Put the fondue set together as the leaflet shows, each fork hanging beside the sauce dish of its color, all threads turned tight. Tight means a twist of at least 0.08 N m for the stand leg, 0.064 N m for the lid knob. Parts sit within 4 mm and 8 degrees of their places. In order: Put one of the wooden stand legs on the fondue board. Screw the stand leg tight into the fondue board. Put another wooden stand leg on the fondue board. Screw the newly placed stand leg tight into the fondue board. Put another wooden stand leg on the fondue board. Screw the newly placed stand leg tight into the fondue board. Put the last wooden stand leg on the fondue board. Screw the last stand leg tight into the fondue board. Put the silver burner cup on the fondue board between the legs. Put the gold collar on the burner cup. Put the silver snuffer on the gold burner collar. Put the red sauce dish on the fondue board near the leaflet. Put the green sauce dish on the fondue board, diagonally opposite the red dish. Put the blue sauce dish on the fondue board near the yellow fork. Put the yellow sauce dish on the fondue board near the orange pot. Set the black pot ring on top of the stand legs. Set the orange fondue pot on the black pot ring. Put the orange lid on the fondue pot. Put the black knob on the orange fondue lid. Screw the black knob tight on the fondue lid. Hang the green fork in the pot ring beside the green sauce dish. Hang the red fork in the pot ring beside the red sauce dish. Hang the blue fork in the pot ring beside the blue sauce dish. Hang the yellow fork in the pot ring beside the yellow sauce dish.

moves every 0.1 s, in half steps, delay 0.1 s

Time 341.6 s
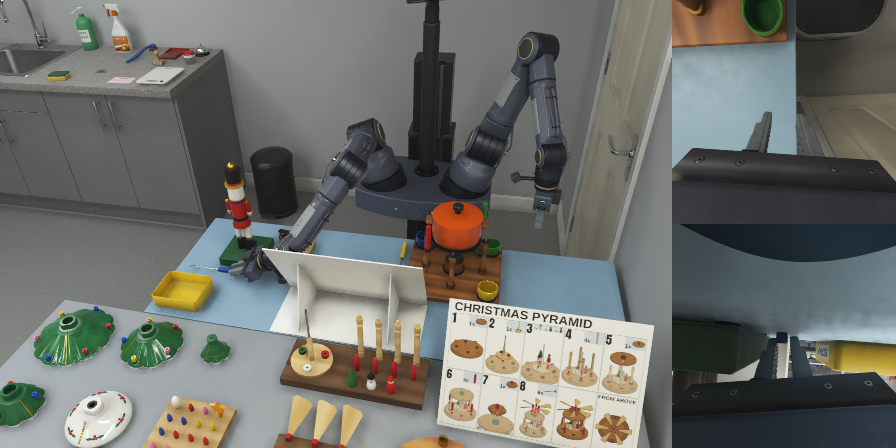C535 R399786598417546531473516405015e497704606 L639757597500600500540500592030e637641651

R500498502
R500484502
R504464499
R517436492
R537414483
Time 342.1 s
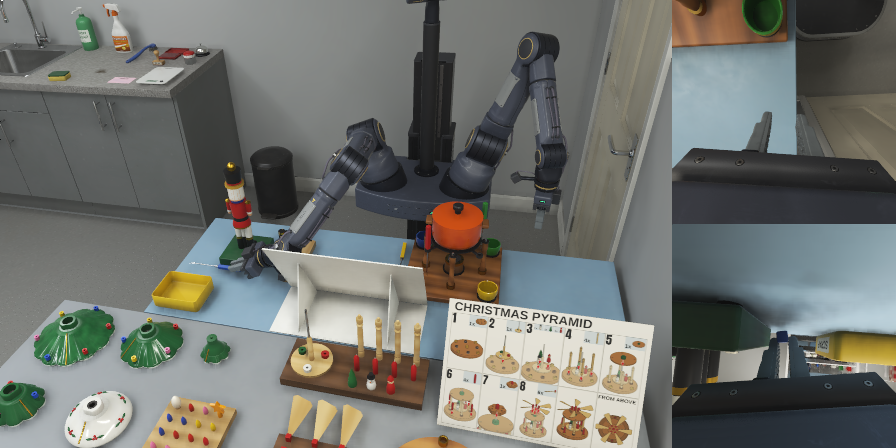C535 R400781598417546531473516405011e498701607 L639757597500600500540500592030e637641651

R563408478
R584410471e564432520
R596420472
R603424475500502500500
R608428478
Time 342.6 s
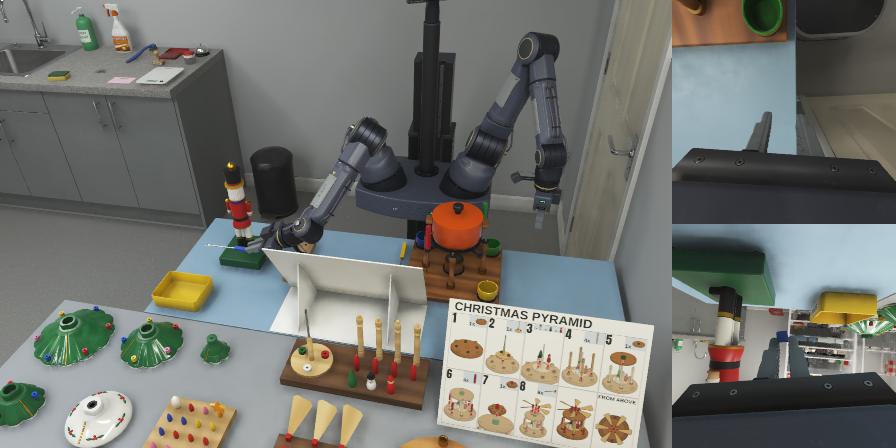C535 R420758590417546530474516405011e512682612 L639757597500600500540500592030e637641651

R611434483499504496500
R616438488495510487500
R620442494490518476500
R618448498483530461500
R623452501476538448500e475444551
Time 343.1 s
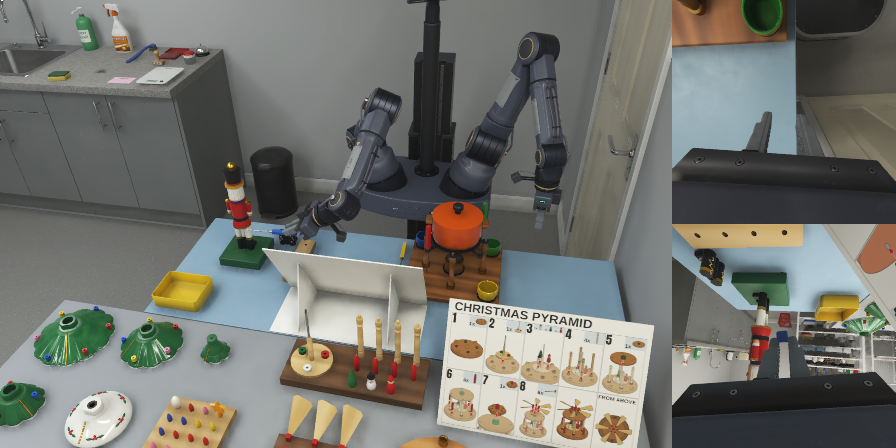C535 R451741586427558535467514407011e524666624 L639757597500600500540500592030e637641651

R632452503468544442500e470442558
R632452505462546441500e466442565
R634450505454546443500e465438582
R635448506451546445500e469438597
R633450507448546450500
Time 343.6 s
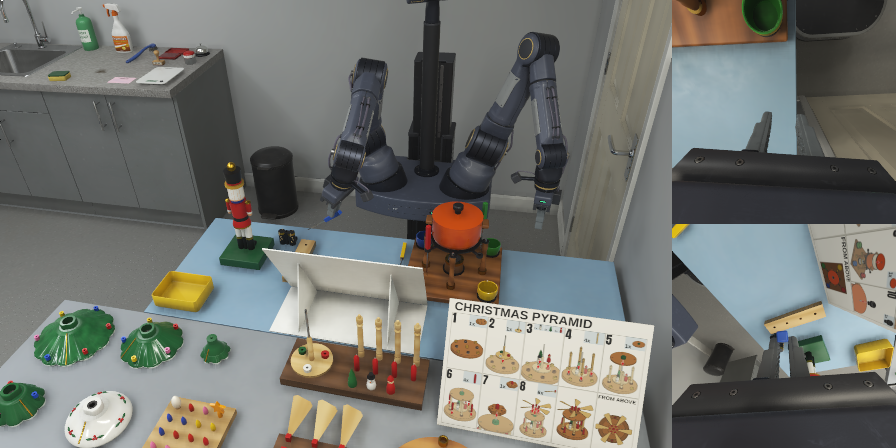C535 R487728587481595525438508422011e516649642 L639757597500600500540500592030e637641651

R633448507445546455500
R628450512442544460500
R625448519441544464500
R621452526449538475500
R618458533461528482500
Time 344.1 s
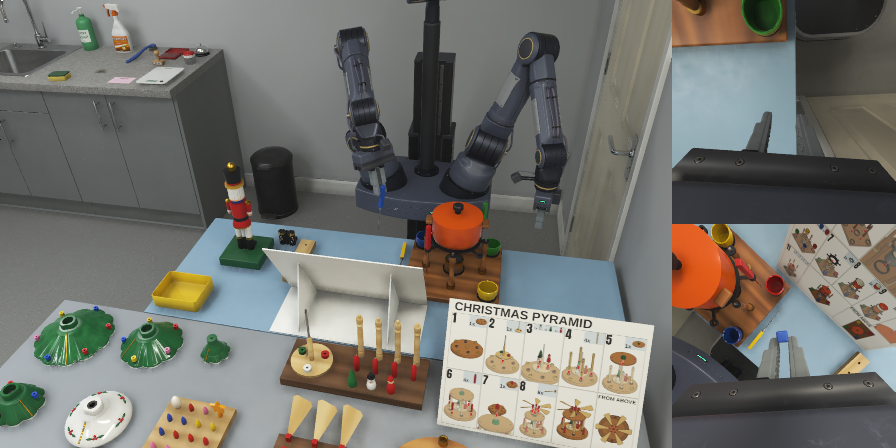C535 R522714590517595472413501451011e505637677 L639757598500600500540500592030e637641651

R618466543477514491500
R615474554491506496500e505500532
R605488556
R592502555
R567512540
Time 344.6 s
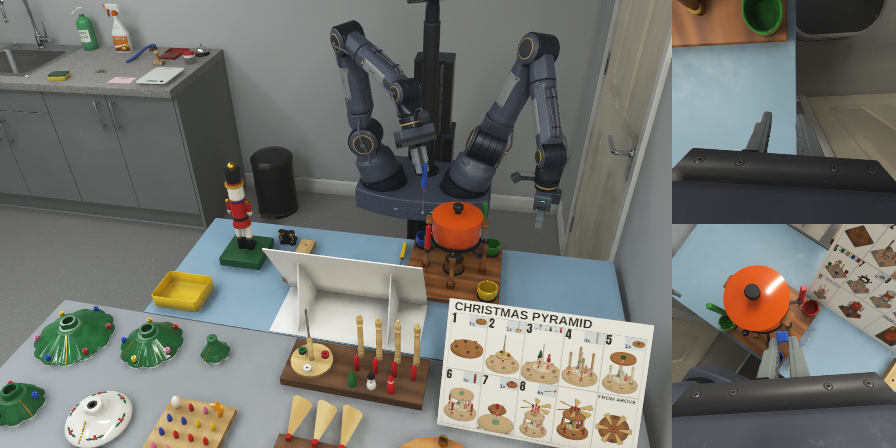C535 R553708602518588457408499460011e502636692 L639757598500600500540500592030e637641650

R538514524
R517510511
R503502503
hold
hold
hold
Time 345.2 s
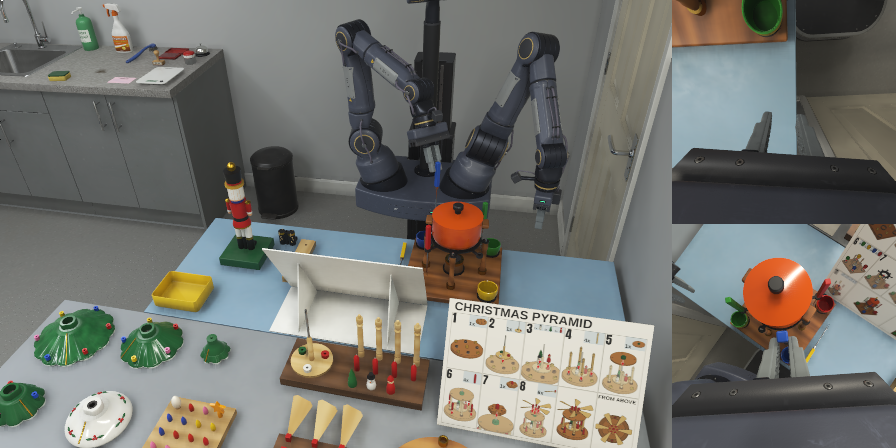C535 R561710607518589457408499460011e506636693 L639757598500600500540500592030e637641651

hold
R497500503
hold
R498498502
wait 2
R498500502
R498504502
R497508505
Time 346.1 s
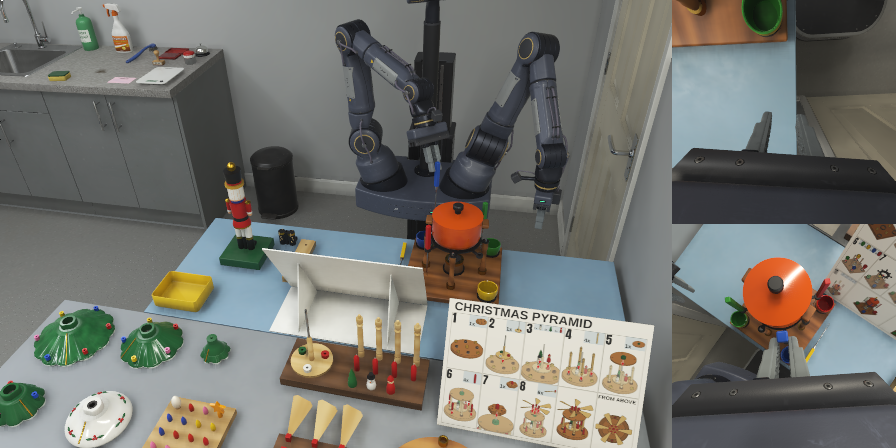C535 R560711607518589457408499460011e506636693 L639757598500600500540500592030e637641651

R497510505
R499508504
R500506502
R500504502
R498504502
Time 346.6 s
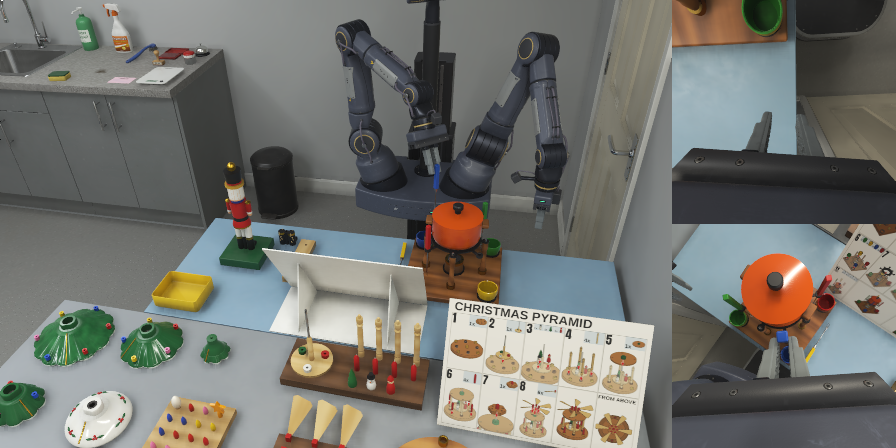C535 R560713607518588457408499460011e506636693 L639757598500600500540500592030e637641651

R498504502
R498504502
R498504502
R498504500
R498504500
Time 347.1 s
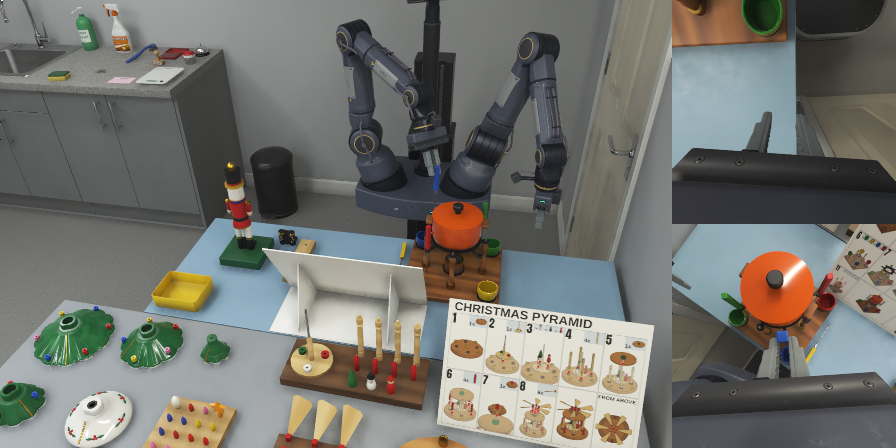C535 R560714607518589457408499460011e507636692 L639757598500600500540500592030e637641651

R498504502
hold
hold
R500502502
R500512502
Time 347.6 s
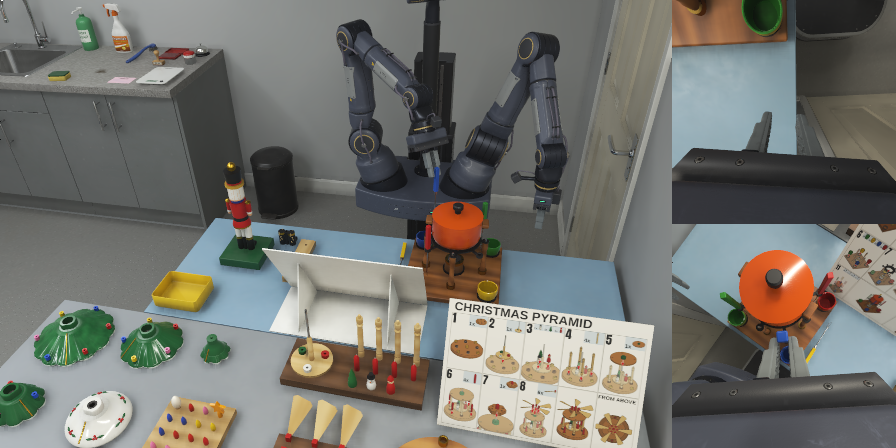C535 R560715607518589457408499460011e507636692 L639757598500600500540500592030e637641651

R498526502
R498546502
R500564502
R500572502
R498572500
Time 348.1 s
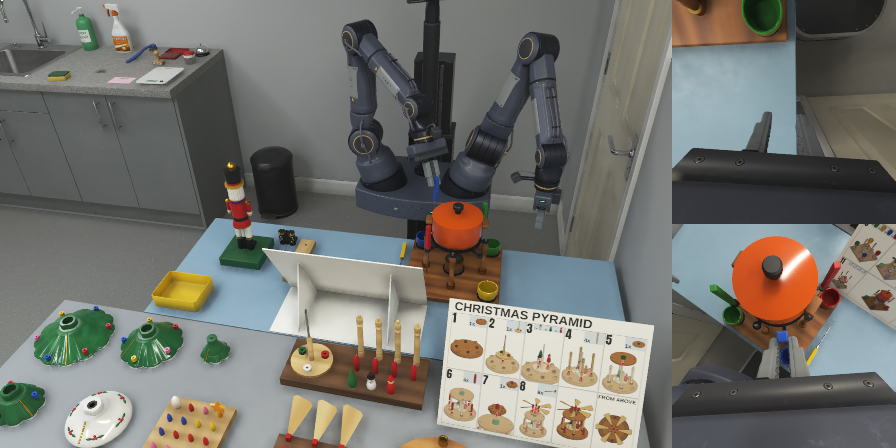C535 R560723607518589457408499460011e512636690 L639757598500600500540500592030e637641651

R498556500
R498540502
R499526504
R498516502
R498508502
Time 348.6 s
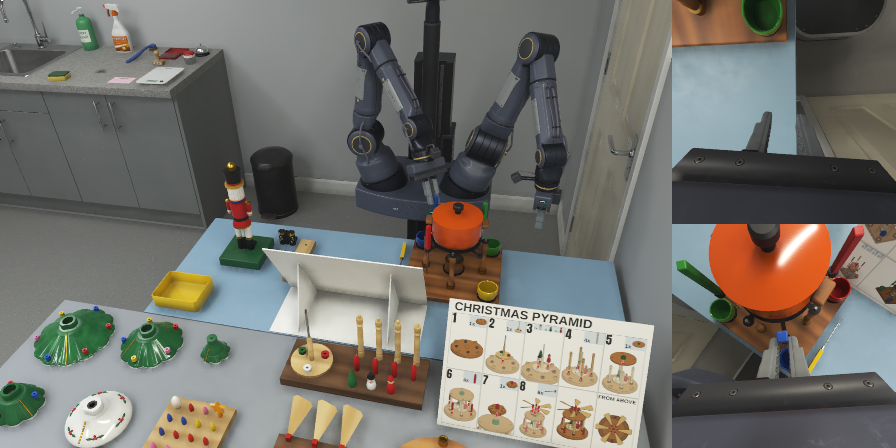C535 R561740607518588457408499460011e521636684 L639757597500600500540500592030e637641651

hold
hold
R498498502500500500516
hold
hold
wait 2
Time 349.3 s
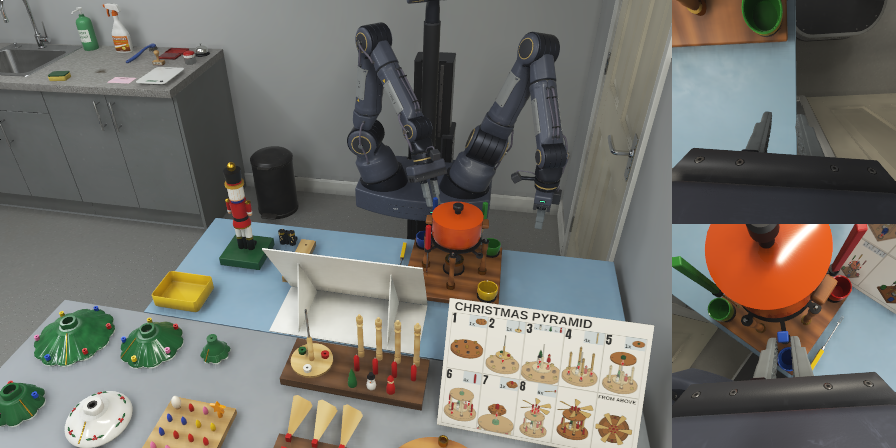C535 R560741607518589457408499460023e521636683 L639757598500600500540500592030e637641651

hold
R498496502
R496484509
R493470516
R489456525500498500500
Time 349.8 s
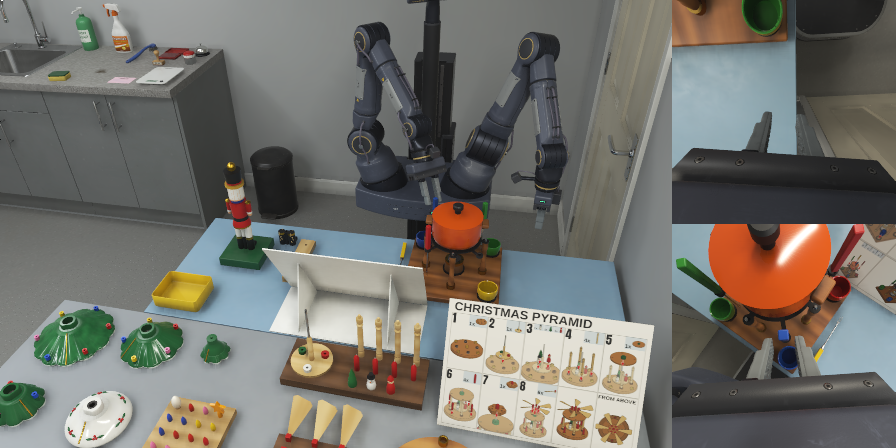C535 R560738608518589457408499460027e520636684 L639757597500600500540500592030e637641651

R487444532500492500500e434500544
R481444543505468503500e405506532
R476450557510444506500
R464468568510430508500
R456488576511424512503
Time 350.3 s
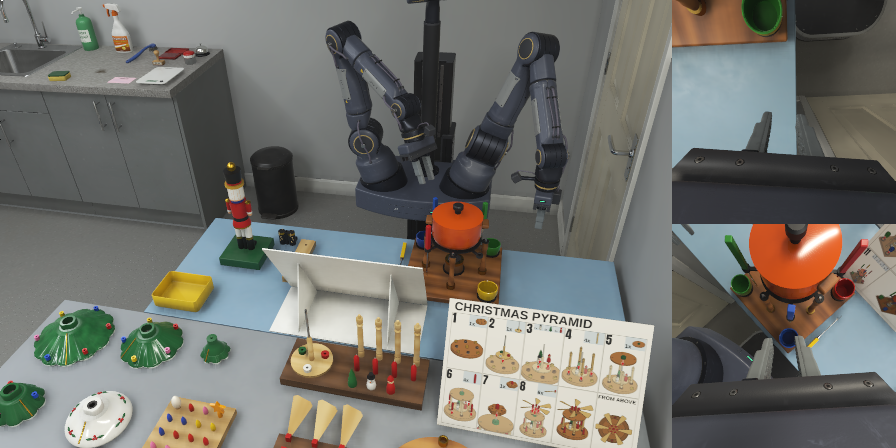C535 R555725619527591468424499435027e498637693 L639757598500600500540500592030e637641651

R452520568509422514500
R454546551507424513500
R460566530505426513500
R467574507502428516500
R472580494500424516500e589478433
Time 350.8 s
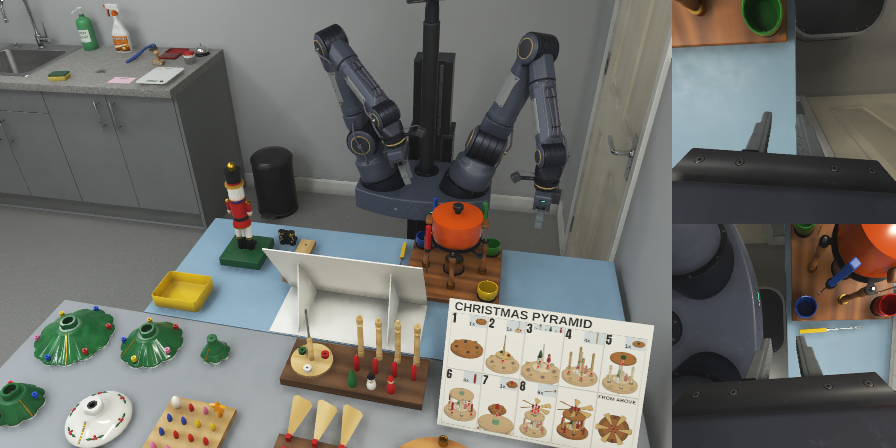C535 R543735633529596495485499401030e489639694 L639757598500600500540500592030e637641651

R475588479498416517500e594488401
R475594463496408517500
R481594445490400519500
R487594431486394518500
R495586423485398514500
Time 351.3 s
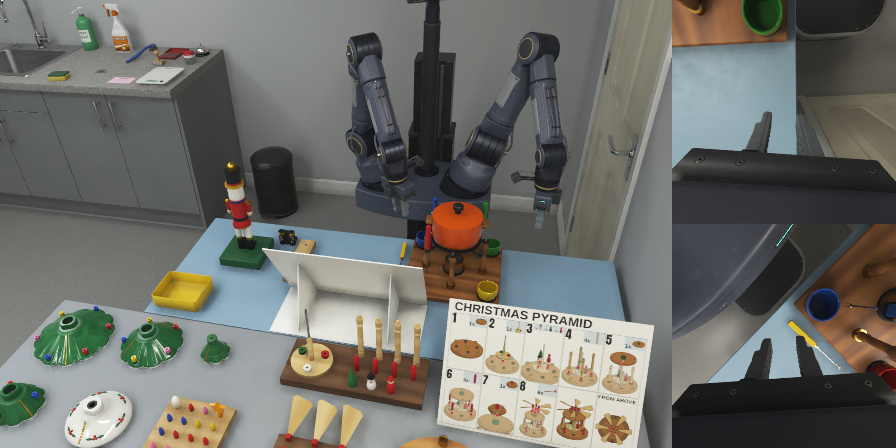C535 R537760623510599508565500424030e514638666 L639757597500600500540500592030e637641651

R500568426484412510500e536542412
R500546447487438505500e523530446
R501530469490460502500e513520466
R501514485494480499500
hold
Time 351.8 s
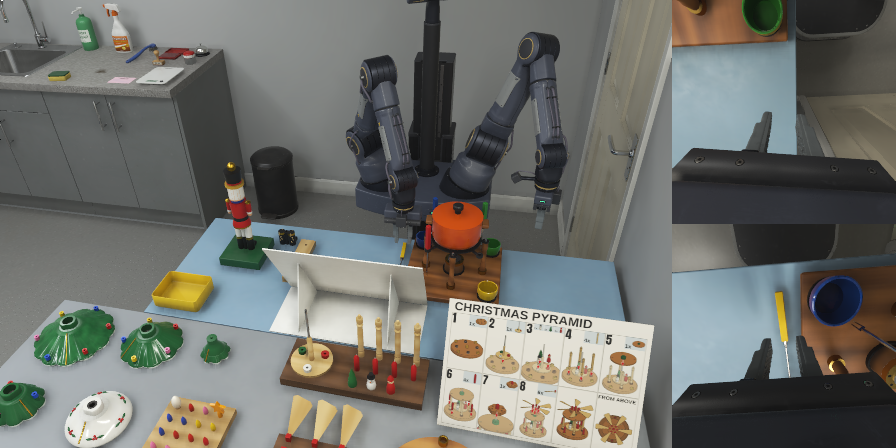C535 R537776608500600501597500476030e522648644 L639757597500600500540500592030e637641651

R498498500498500500500
R498498500498500500500
hold
R498512500
R496528501500498500500
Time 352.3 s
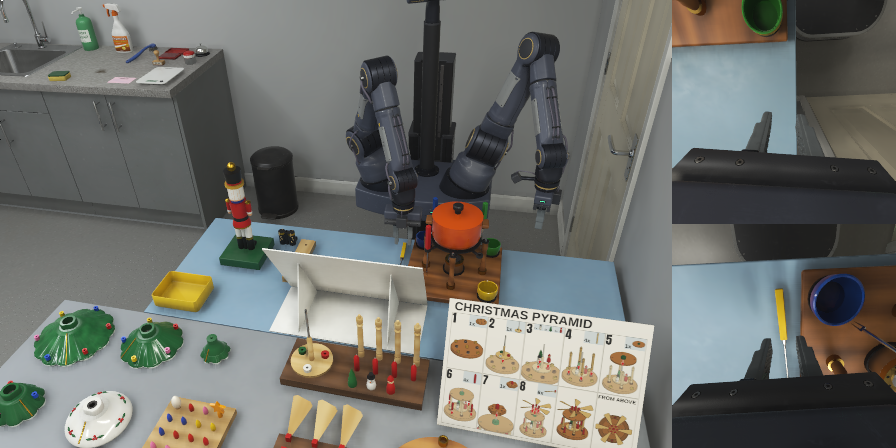C535 R537776608500600500597499477030e522649643 L639757598500600500540500592030e637641651

R496542501
R498552502
R498548502
R498530502498500500470
R498514502
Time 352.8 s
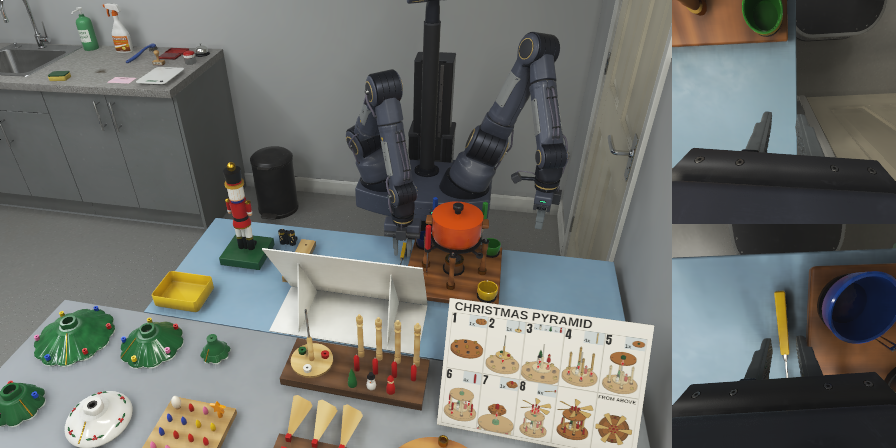C535 R537787607500600500598500478030e525656634 L639757597500600500540500592030e637641651

hold
hold
hold
hold
hold
R500488502 L498490498497508497500
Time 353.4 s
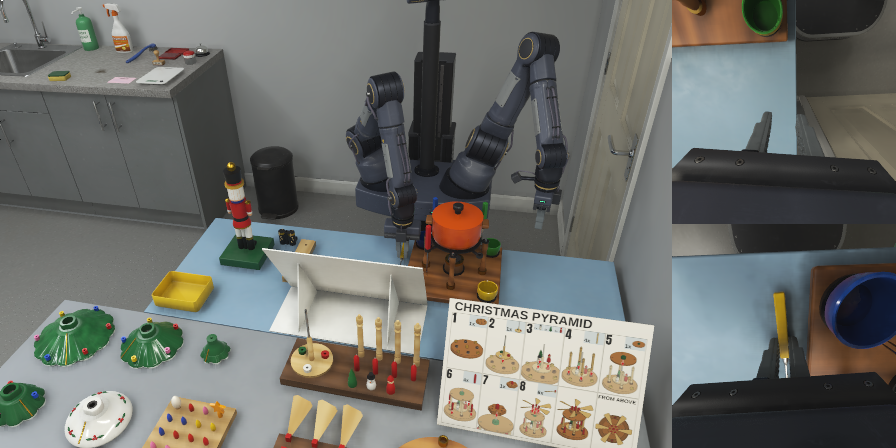C535 R537789608500600499598500478011e526657633 L639757597500600500540500592030e637641651

R500470500 L498480490496520493500
R494442493e483466541 L496468472491542488500
R486416485e470456556 L493458450485564481500
R481402471502506500500e459458556 L487448433478582476500
R476404458504514499500e461470544 L478442423472590478500
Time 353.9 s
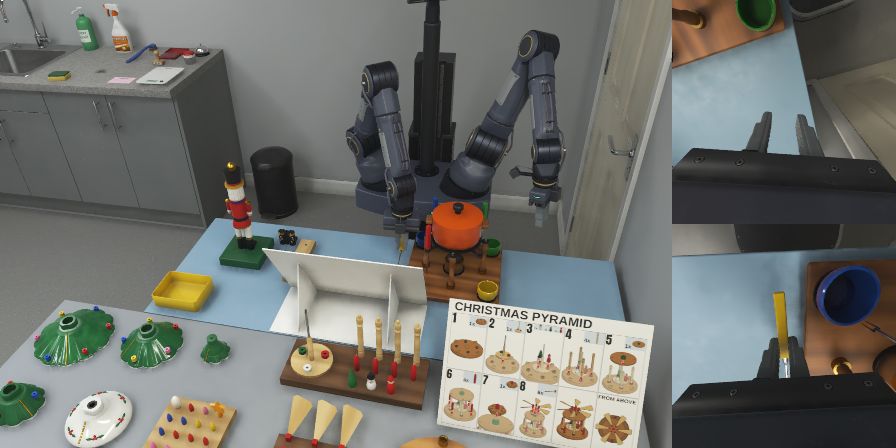C535 R536777606500600499598500478011e522650642 L638751591508599492566501575030e639641654

R478402448509538496500 L469436419465594483500
R483402444517562492500 L459434427465596489500
R492402446518572490500 L451434437464592496500
R504410452516570488500 L448438450467582501500e533514527
R515414456513566487500 L447442463470578505500e539520518
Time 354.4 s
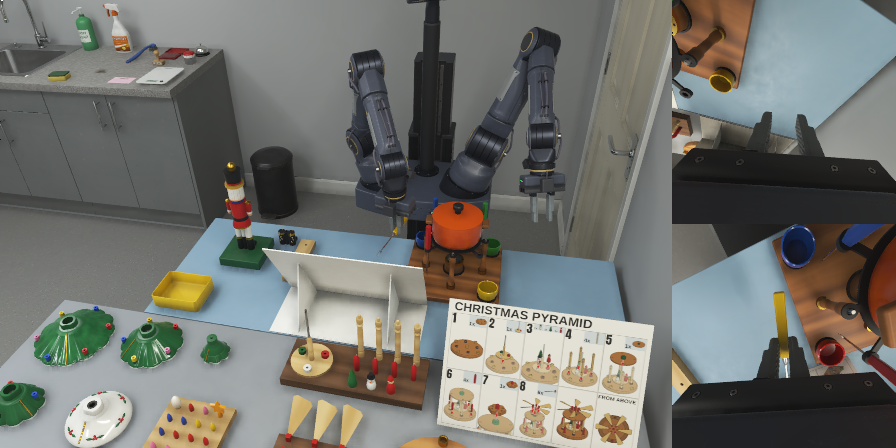C535 R531753593506600507584499446011e514645649 L630736572501591460600501505030e643642663

R528416459511566485500 L440442472472578511500e543522507
R535418465509564486500 L438444479474576514500e546524496
R548424475507562484500 L434446490477574515500e551528482
R562430484506562482500 L428446500478574519500
R566438491504560483500 L428448508481572523500
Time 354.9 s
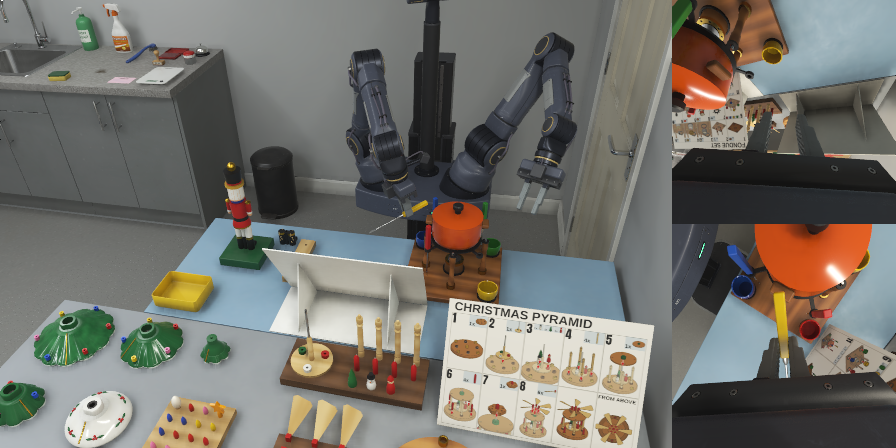C535 R539727581526596507530499405011e515644650 L613719563454575453573501431030e655649663

R566452500501554485500e518486535 L426452519485574524500
R567464505499550486500e519484541 L423454530490578527500
R558476510499542488500e514488536 L422460538492578528500
R541488507498528492500 L426466543496576530500
R524494505499516494500 L437476541499564525500
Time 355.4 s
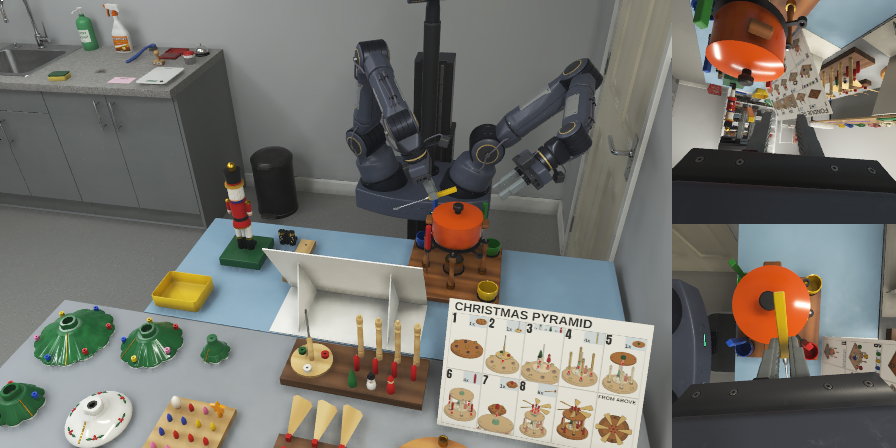C535 R557716581539592492481500402011e519641659 L593706568416554492510500400030e672665645

R509496504 L456486531502544516500
R499498504500502498500 L475492518502524508500
R499498504 L490496510
L497498505
L498498502498500500500
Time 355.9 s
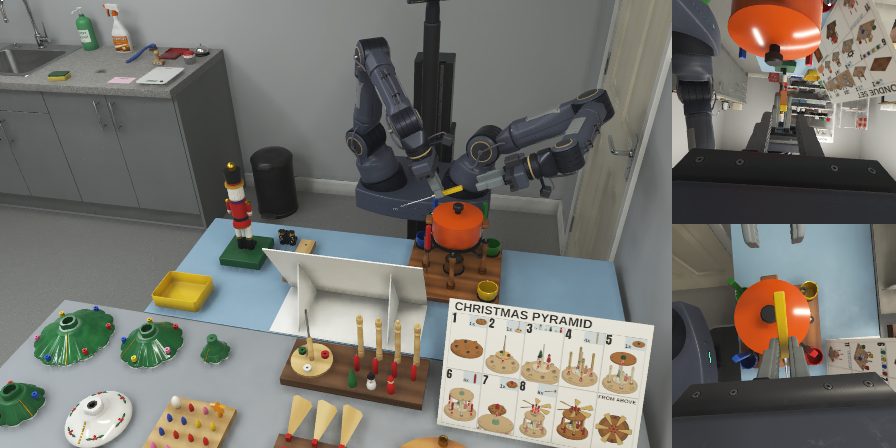C535 R560715581541590488473500404011e519640661 L583703574413542524473500404030e675677627

hold
L498498502500500500500
L493500506
L483504508
L468512511500500498500
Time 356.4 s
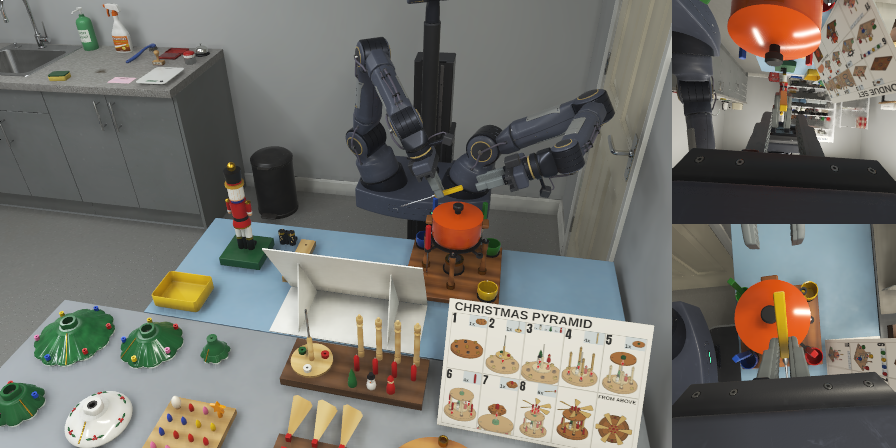C535 R561715581541590488474500404011e519640661 L583703575413542524473500404030e675678627

L450522515
L447524518
L454520516
L466516512
L475510508
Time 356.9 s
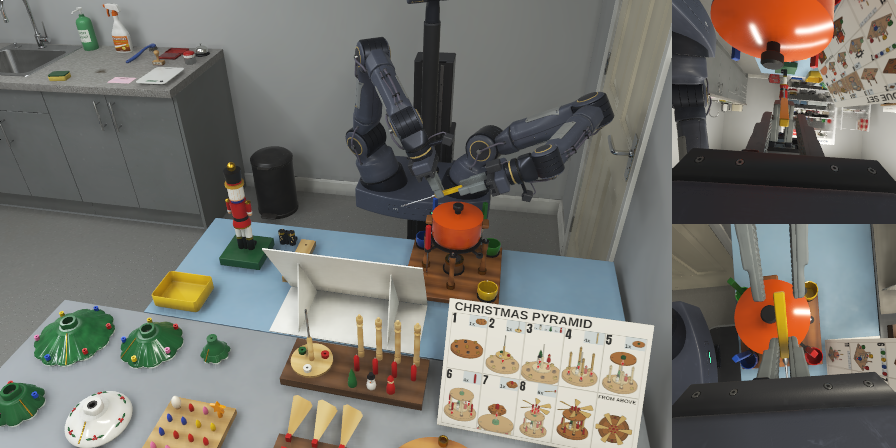C535 R561715581541590488474500404011e519640661 L571709578413543524473500404030e673678623

L485506507500500500470
L493502506
hold
hold
hold
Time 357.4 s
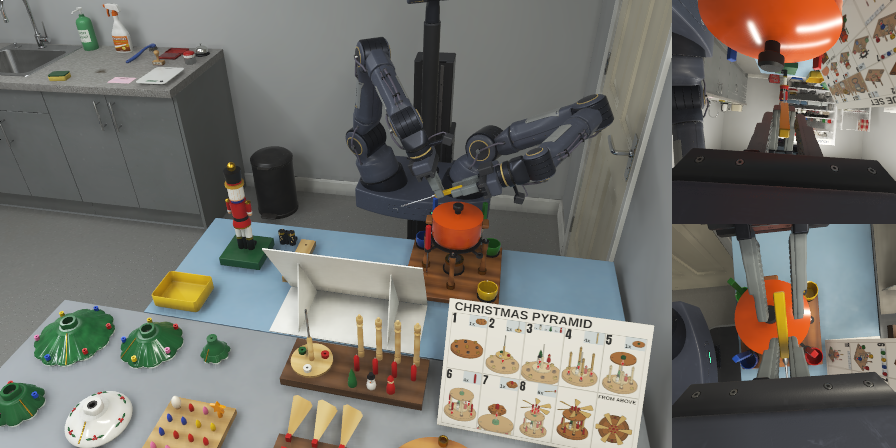C535 R561715581541590488474500404011e519640661 L568710579413543524473500404021e673679622

hold
R498500502500500500519
hold
hold
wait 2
R498498502
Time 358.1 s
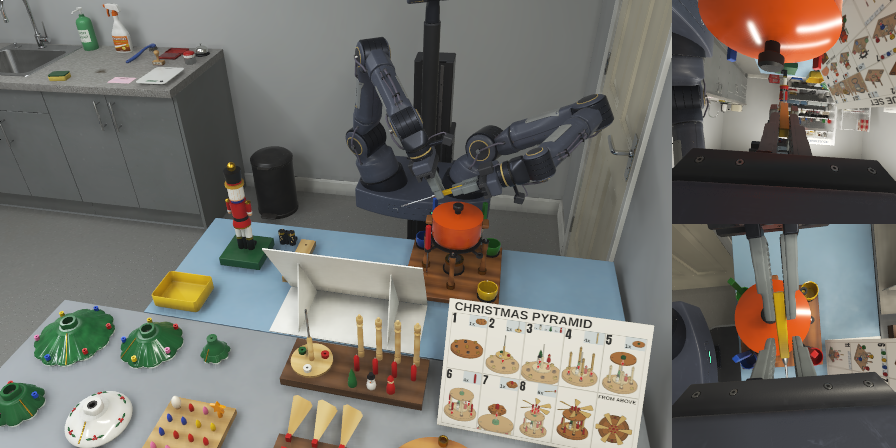C535 R561715581541590489474500404028e519640661 L568710579413543524473500404012e673679622

R497492503
R491484504
R485470507 L498498502
R479454509
R477450509
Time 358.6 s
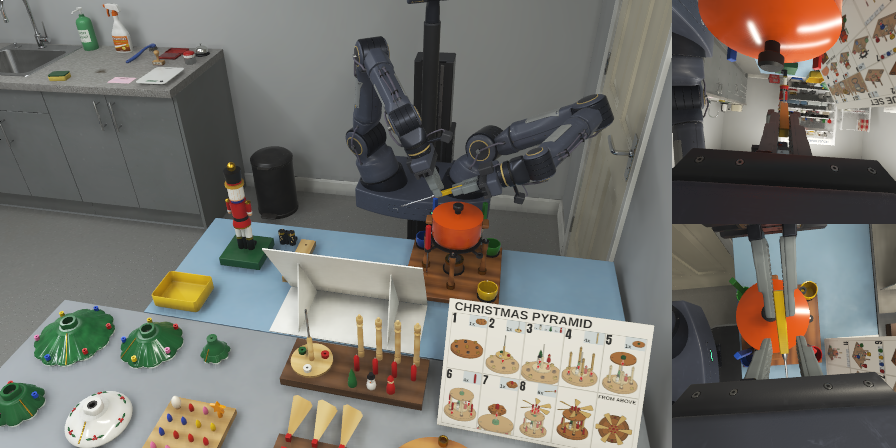C535 R559712581541590489474500404030e518640663 L568710579413543524473500404012e673679622

R481462508
R482478510500502502500 L498496500499492496500
R477494515 L499492496498480490500
R459506528501504504500 L502486491498460480500
R432516544502506508500 L506480482499434467500e459392608
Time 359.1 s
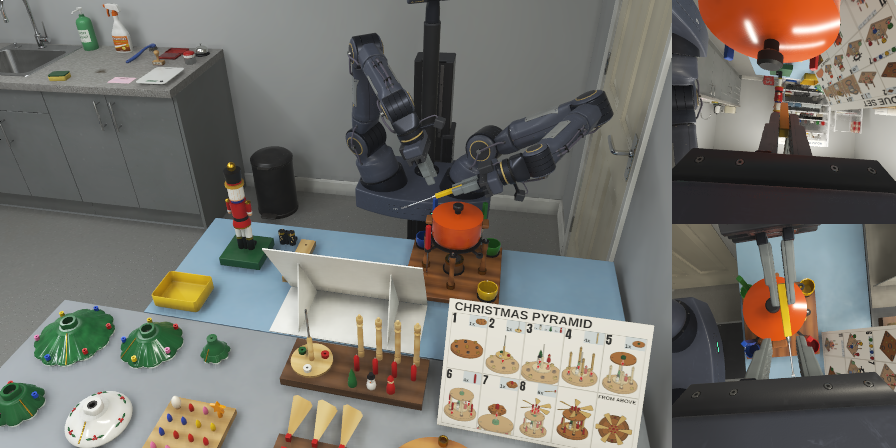C535 R554704584540591488473500404030e514638667 L568710578413546518480500402012e672675625

R418522555502508510500 L512478479501422461500e440392614
R416530556502510510500 L516484478508422463500e431412594
R420536553504510509500 L521488473513426466500e423430569
R414540556505510511500 L526494471519422467500e412438546
R411544559505510511500 L528498471524418470500e408448521
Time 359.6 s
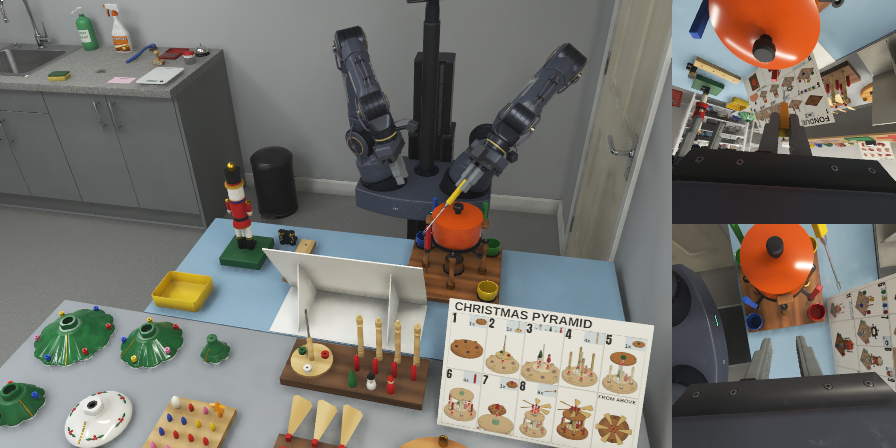C535 R533711597532594488465499406030e502637679 L572705572439573468546500411012e656650651

R406548564505510511500 L531504473531412473500
R404552565505512511500 L533508474537408475500
R402554565505512513500 L532512478541406483500
R400556568507512513500 L531512483545404490500
R404554565507510513500 L528512486543408499500
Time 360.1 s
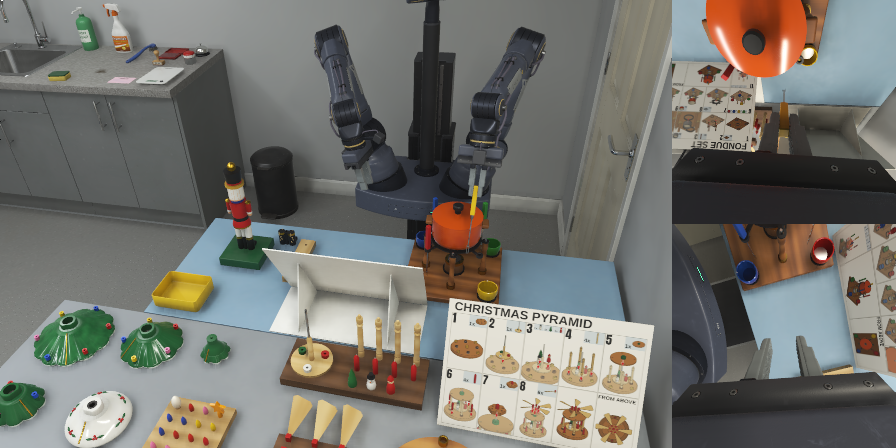C535 R508725614521597489456499410030e488640693 L581707564491594466597501475012e625637651

R404556567507512513500 L524512486542410505500e388512441
R404556567507512511500e471518537 L516508488532430507500
R402556567507512511500e480514531 L508502492522452507500
R406552564507512513500e492508520 L506500499510476506500
R406552564509512512500e505500505 L504500501503492503500
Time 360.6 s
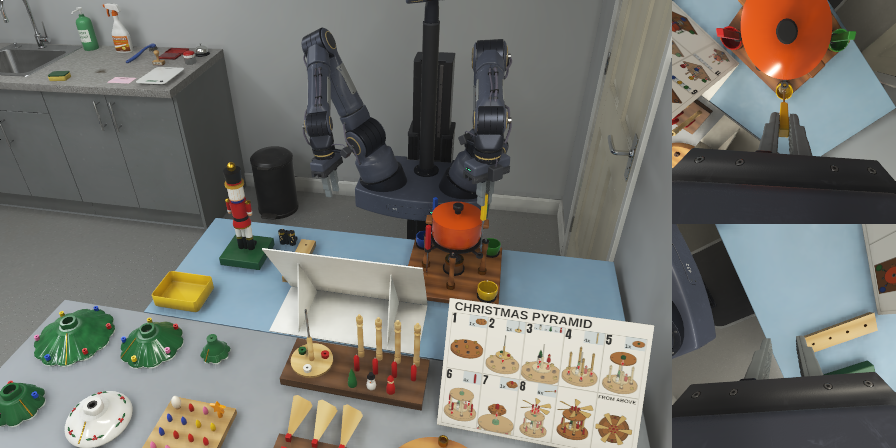C535 R483739630511599493447500415030e479645704 L585710560502600497591499542012e600639637

R410552563509510512500e515490486
R416548556507510511500
R436540543506508509500
R461526525504506507500e544474420
R478514513e528486444
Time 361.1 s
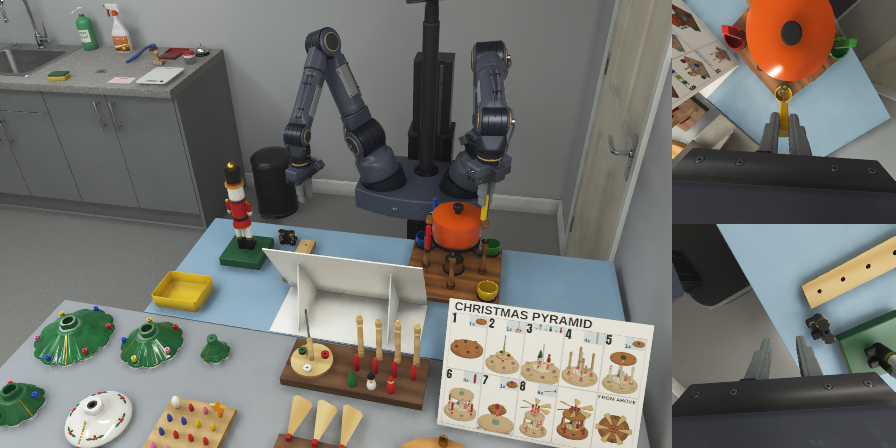C535 R459755647502600499438501421030e484641698 L585710560500600500588500548012e599640636

R491506506e509496477
hold
hold
hold
hold
